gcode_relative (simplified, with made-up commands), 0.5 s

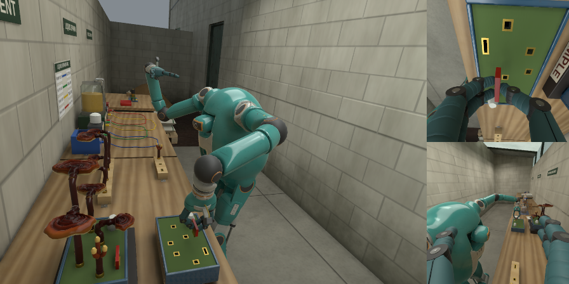R 302 -248 489, -18 98 -7, 98 18 2, 126, tips 0 -75 146, 12 74 147, -12 74 147. L 384 593 126, -4 -32 -95, 100 -10 -1, 3, tips 0 10 145, 12 -11 146, -12 -10 147. Base. Camera 634 1211 616, -40 -86 -31, -92 39 10

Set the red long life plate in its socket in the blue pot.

T2 G91 G1 X-20.2 Y28.8 Z-8.4 A0.0 B0.0 C0.0 S0.0
